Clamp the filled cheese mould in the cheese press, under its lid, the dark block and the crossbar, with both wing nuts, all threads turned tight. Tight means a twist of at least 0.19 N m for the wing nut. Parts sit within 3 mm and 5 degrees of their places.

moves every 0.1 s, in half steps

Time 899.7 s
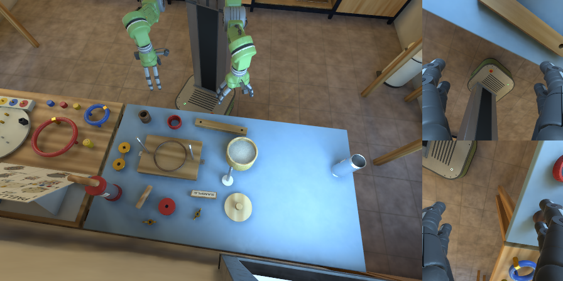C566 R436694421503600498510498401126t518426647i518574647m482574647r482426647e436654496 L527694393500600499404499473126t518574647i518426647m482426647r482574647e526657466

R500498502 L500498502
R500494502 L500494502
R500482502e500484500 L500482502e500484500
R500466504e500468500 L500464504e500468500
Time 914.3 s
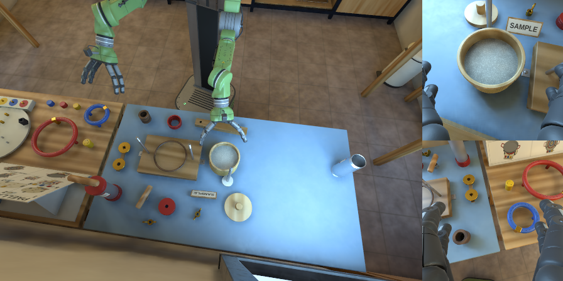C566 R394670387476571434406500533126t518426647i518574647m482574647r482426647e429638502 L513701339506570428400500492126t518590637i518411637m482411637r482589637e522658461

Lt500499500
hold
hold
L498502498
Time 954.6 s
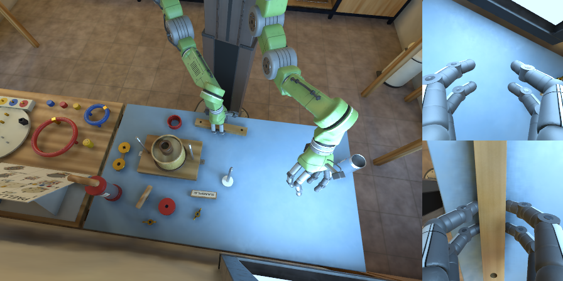C566 R513723369517599497479500402030t518477646i518523646m482523646r482477646e470650440 L576668287497586450404484478048t518532647i518468647m482468647r482532647e560641388

R498486504
R498472502
R498454500
R483434492
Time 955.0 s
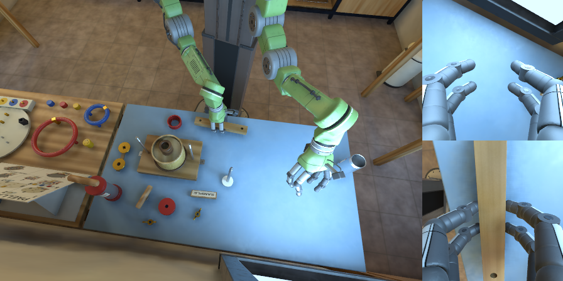C566 R513718369517599497479500402030t518477646i518523646m482523646r482477646e469648441 L576668287497586450404484478048t518532647i518468647m482468647r482532647e560641388

R458416478500498498500
R435408464
R422406456500498500500
R416410452500496502500
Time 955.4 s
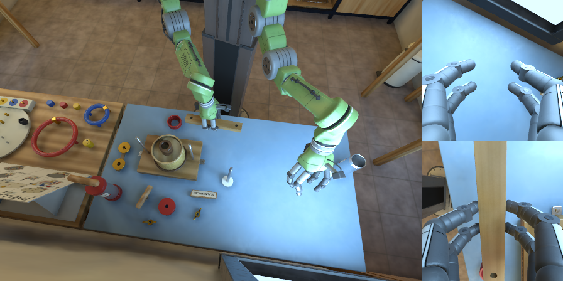C566 R502701362518598496480500402030t518477646i518523646m482523646r482477646e467642438 L576668287497586450404483478048t518532647i518468647m482468647r482532647e560641388

R412412449t500516494i500475490m500476491r500525491e488468457
R411416447500496500500e487476449
R409418447500496500500e483474444
R405424443500496502500e478466438
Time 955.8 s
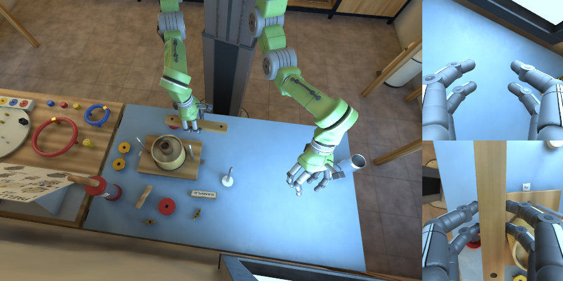C566 R484684351518598497483500402030t518477646i518523646m482523646r482477646e464637429 L576668287497586450404484478048t518532647i518468647m482468647r482532647e560641388

R405430441500496502500
R404438437
R402446432498498500500
R414462438498498500500
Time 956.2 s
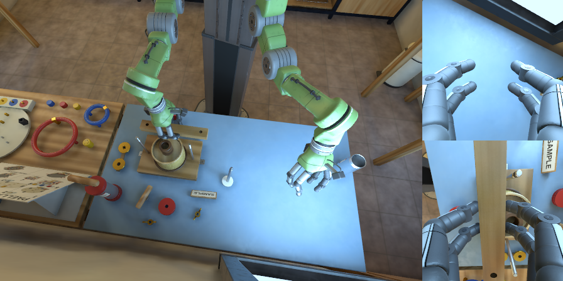C566 R465671338518598497485500401030t518477646i518523646m482523646r482477646e458627415 L576668287497586450404484478048t518532647i518468647m482468647r482532647e560641388

R438484456
R466504475498498502500
R487514493
R498514502
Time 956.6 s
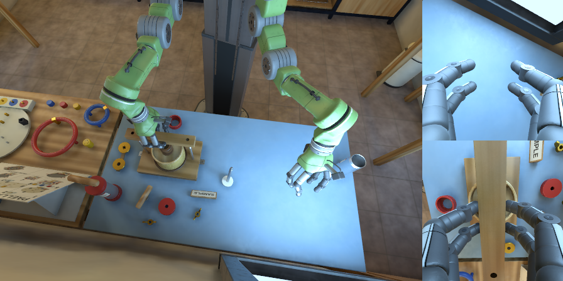C566 R456671331518598497486500401030t518477646i518523646m482523646r482477646e455625408 L575668286497586450404484478048t518532647i518468647m482468647r482532647e560641389

hold
hold
hold
hold
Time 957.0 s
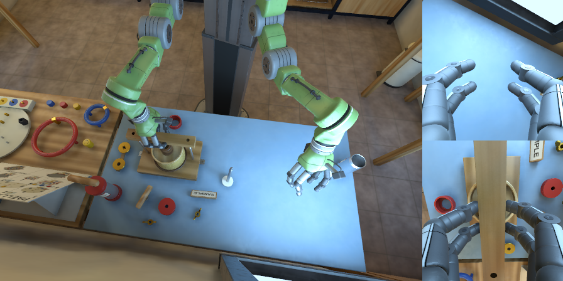C566 R456672331518598497486499401030t518477646i518523646m482523646r482477646e455626408 L576668287497586450404483478048t518532647i518468647m482468647r482532647e560641389

R500500504
R500502504
R500504504
R500506502
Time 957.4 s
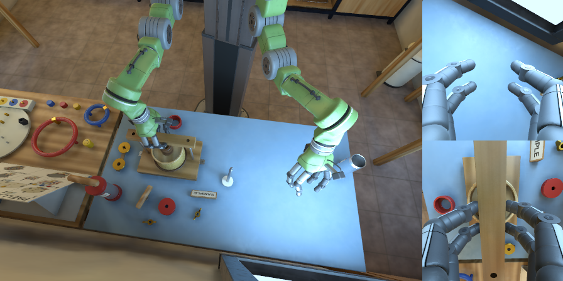C566 R456673331518598497486499401030t518477646i518523646m482523646r482477646e455626408 L576668286497586450404484478048t518532647i518468647m482468647r482532647e560641389

R500508502
R498510502
R498510504
R498508504
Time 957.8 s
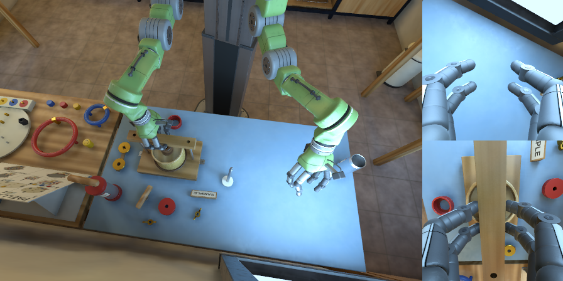C566 R456675331518598497486499401030t518477646i518523646m482523646r482477646e455627408 L576668286497586450404484478048t518532647i518468647m482468647r482532647e560641388

R500508504
R498510504
R498510504
R498510504
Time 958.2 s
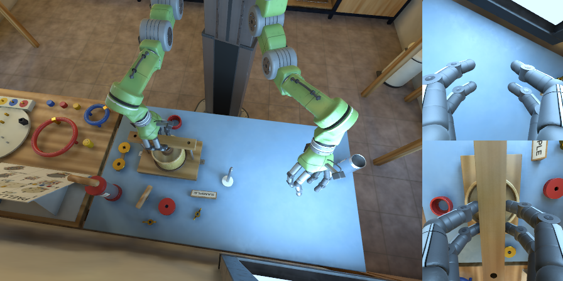C566 R456677331518598497486499401030t518477646i518523646m482523646r482477646e455629408 L576668287497586450404484478048t518532647i518468647m482468647r482532647e560641389

R500510504
R498510504
R498508504
R498508504
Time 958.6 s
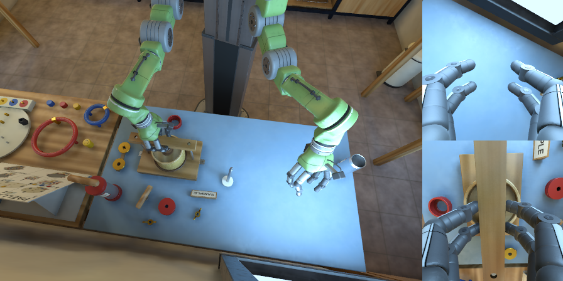C566 R456679331518598497486499401030t518477646i518523646m482523646r482477646e455630409 L576668286497586450404484478048t518532647i518468647m482468647r482532647e560641389

R498510504
R498510504
R498510504
R498510502
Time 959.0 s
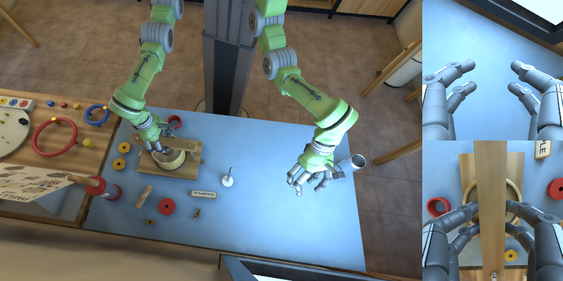C566 R456682331518598497486499401030t518477646i518523646m482523646r482477646e455631409 L576668287497586450404484478048t518532647i518468647m482468647r482532647e560641389

R498510502
R498510504
R498510504
R498510504
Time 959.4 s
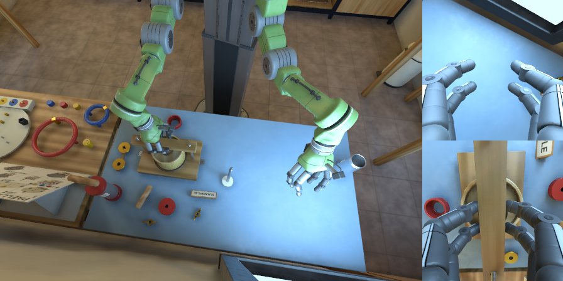C566 R456684331518598497486499401030t518477646i518523646m482523646r482477646e455632409 L576668286497586450404484478048t518532647i518468647m482468647r482532647e560641389

R498508504
R498506504
R498506504
hold
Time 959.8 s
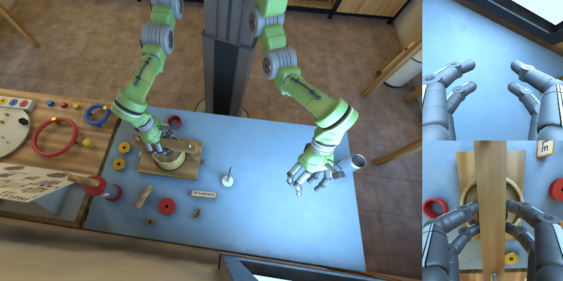C566 R456685331518598497486499401030t518477646i518523646m482523646r482477646e455633409 L576668287497586450404483478048t518532647i518468647m482468647r482532647e560641388

hold
R498506504t500512496i500481493m500481493r500519493
Rt500504499i500493498m500493498r500507498
Rt500499500i500501500m500501500r500499500
Rt500499500i500501500m500501500
R500504504t500498500i500502500m500502500r500499500
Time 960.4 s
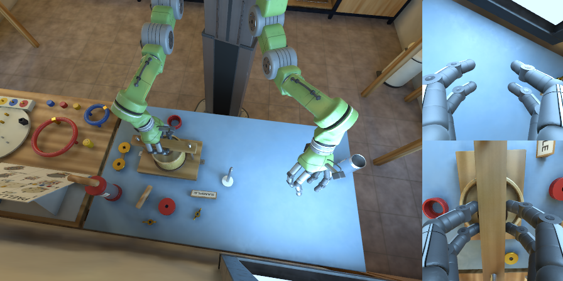C566 R456686331518598497486499401033t519475646i518524646m482524646r482475646e455633409 L576668287497586450404483478048t518532647i518468647m482468647r482532647e560641388

R500500504t500498500i500502500m500502500r500498500
Rt500494500i500506500m500506500r500494500
Rt500494500i500507500m500507500r500493500
R500496504500500500500
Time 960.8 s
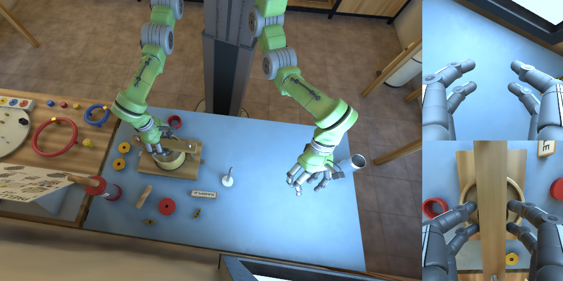C566 R456686331518598497486499401041t519471646i518528646m482528646r482471646e455633409 L575668286497586450404484478048t518532647i518468647m482468647r482532647e560641388

hold
Rt500499500
R498492502
R498482502
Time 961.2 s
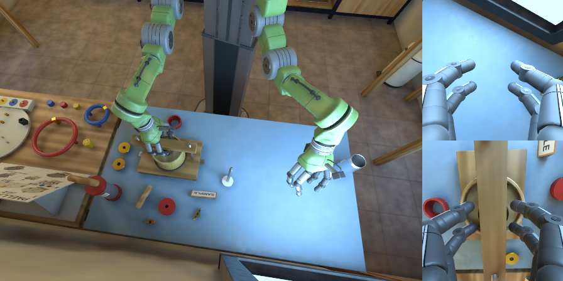C566 R456686331518598497486500401049t519468646i518532646m482532646r482467646e455633409 L576668287497586450404484478048t518532647i518468647m482468647r482532647e560641388

R500462502
R498446504498502500500
R479436506491516505500
R459434512481532512500
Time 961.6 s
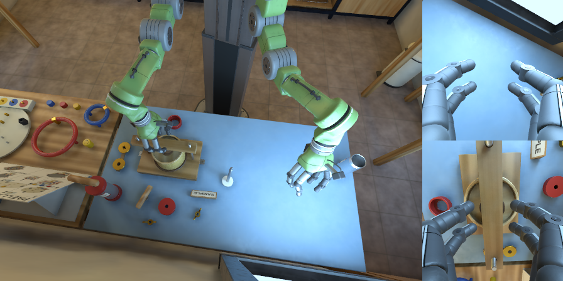C566 R454676331516598494482497402049t519467646i518533646m482532646r482467646e455629410 L576668286497586450404484478048t518532647i518468647m482468647r482532647e560641389

R434436516470548515500
R420440519464560515500e496532564 Le500498498
R410446520461566510500
R406448519461568506500
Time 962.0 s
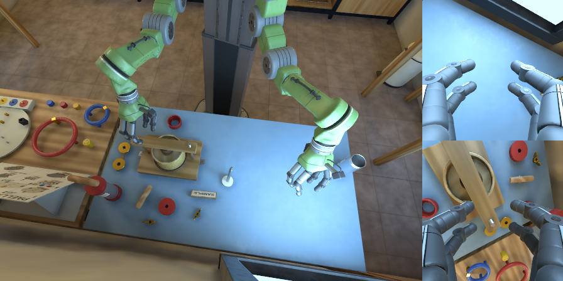C566 R439664333499595468448472419049t519467646i518533646m482532646r482467646e454634423 L576668287497586450404483478048t518532647i518468647m482468647r482532647e560641389

R400448519462568498500
R398450520463568492500
R395452522463568486500
R393454526463568482500
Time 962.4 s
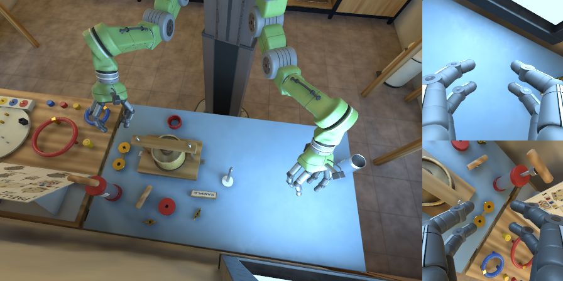C566 R418653336483584448416460462049t519467646i518533646m482532646r482467646e452637432 L576668287497586450404483478048t518532647i518468647m482468647r482532647e560640388

R392454532466566479500
R394458536466566475500
R394460540469566471500
R396464542471564469500
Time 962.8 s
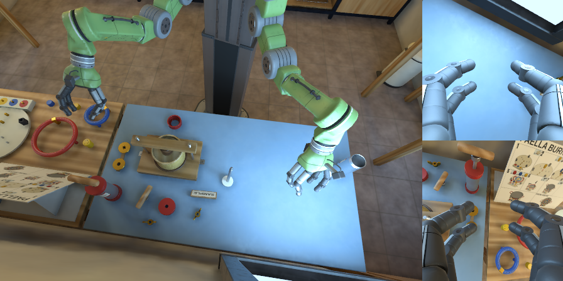C566 R396644342471575441404474514049t519467646i518533646m482532646r482467646e448637436 L576668287497586450404483478048t518532647i518468647m482468647r482532647e560640388

R406466539473558469500
R420474537476550474500
R443480527482536482500
R466486519489522489500
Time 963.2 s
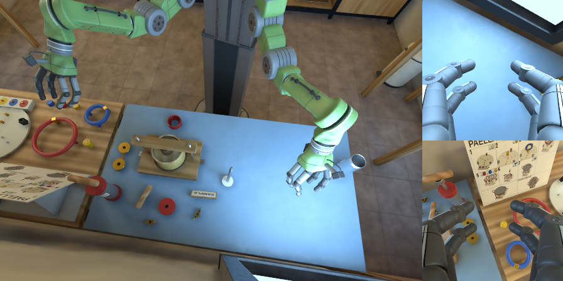C566 R379639349464571440413497549049t519467646i518533646m482532646r482467646e444634437 L575668287497586450404484478048t518532647i518468647m482468647r482532647e560640388

R485494511
R495496506498504498500
hold
R502498502
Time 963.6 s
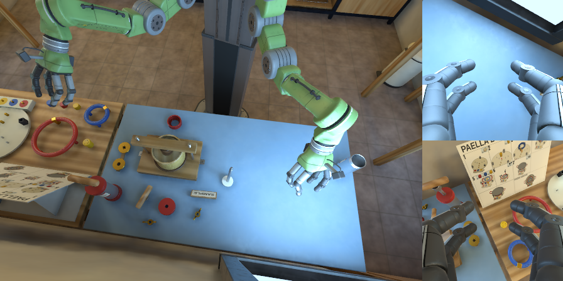C566 R377638350463571440415501553049t519467646i518533646m482532646r482467646e443633437 L575668287497586450404484478048t518532647i518468647m482468647r482532647e560640388

B501500501
B507503509
B519508523
B532514538
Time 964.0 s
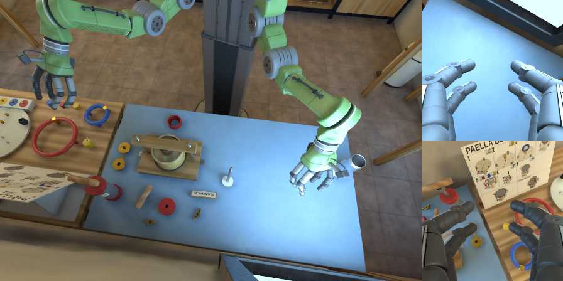C566 R379637345465570438414501551049t519467646i518533646m482532646r482467646e444634432 L580667287498586449404484475048t518532647i518468647m482468647r482532647e562641386

B541518549
B545520554
R505504487 B543519553
B536516544
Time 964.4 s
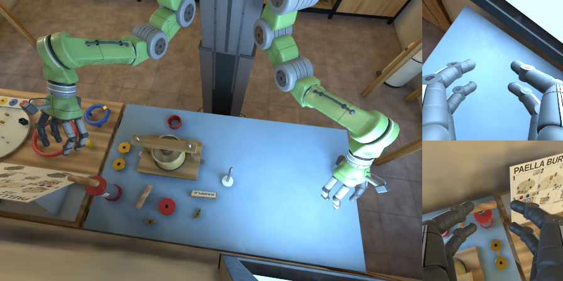C566 R398639305474571435407501538049t519467646i518533646m482532646r482467646e449634403 L605669276505587450409484462048t518532647i518468647m482468647r482532647e572640375

B524511530
R497490524498500501500 B511505514
B508502504
B516503502
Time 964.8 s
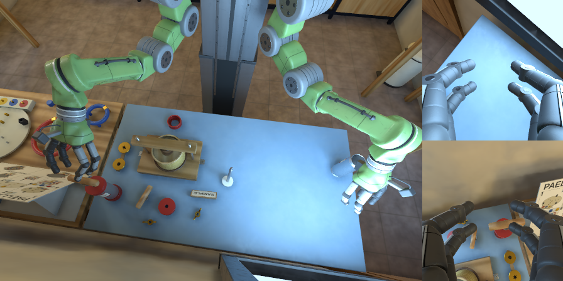C566 R408638291477571433406500533049t519467646i518533646m482532646r482467646e453634393 L616669275508587451411483457048t518532647i518468647m482468647r482532647e577641372

R494502500 B530507505
B541510508
B547512509
B547512508
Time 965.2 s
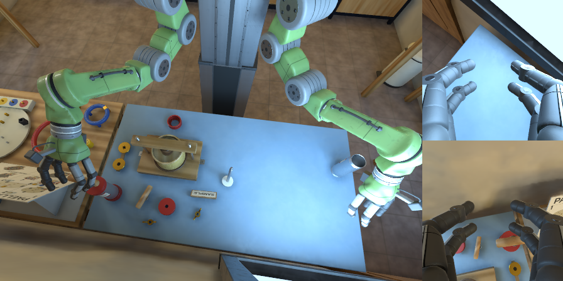C566 R410638276478571433405500531049t519467646i518533646m482532646r482467646e454634376 L618668262509586450412484455048t518532647i518468647m482468647r482532647e579640357

B540510507
B528507505
R496488528 B513504503
Re493510485
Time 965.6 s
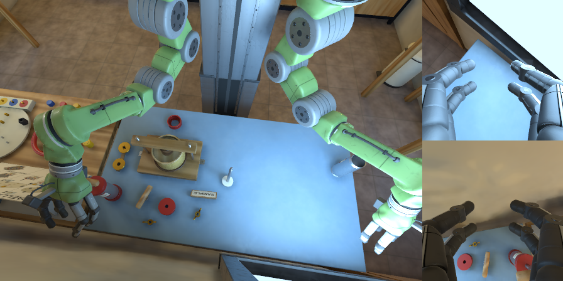C566 R415639258479571433404500529049t519467646i518533646m482532646r482467646e456634363 L623669249510587451413484454048t518532647i518468647m482468647r482532647e581641346

hold
hold
hold
hold
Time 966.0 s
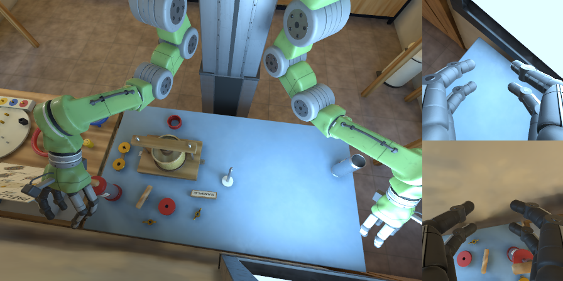C566 R414637262479570432404500529049t519467646i518533646m482532646r482467646e456634362 L622667252510586450413483454048t518532647i518468647m482468647r482532647e581640346

hold
hold
hold
hold
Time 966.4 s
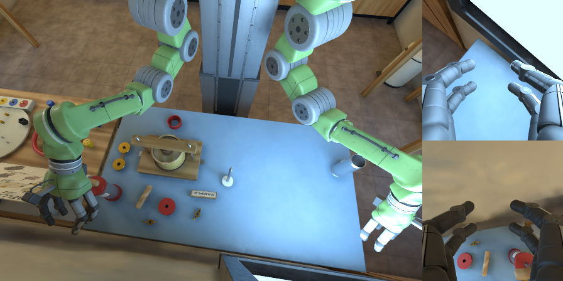C566 R414638260479571433404500529049t519467646i518533646m482532646r482467646e456635362 L623668250510587451413484454048t518532647i518468647m482468647r482532647e581641345

hold
E496501
E477508
E446518
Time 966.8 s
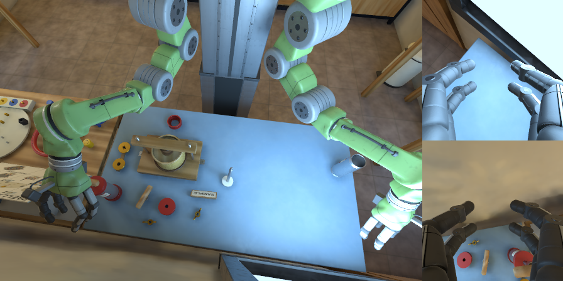C566 R414638261479571432404500529049t519467646i518533646m482532646r482467646e456634362 L622668251510586451413484454048t518532647i518468647m482468647r482532647e581640345

E411530
E383539
E371543
E376541
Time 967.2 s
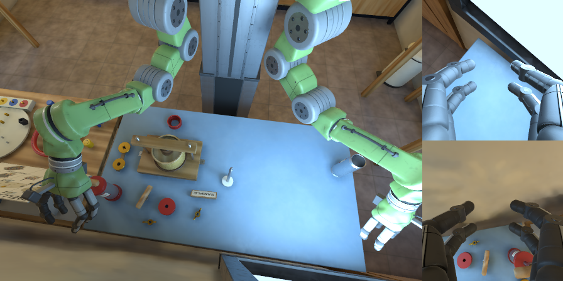C566 R414638261479571432404500529049t519467646i518533646m482532646r482467646e456634362 L623668251510586451413484454048t518532647i518468647m482468647r482532647e581641345

E398534
E434522
hold
hold
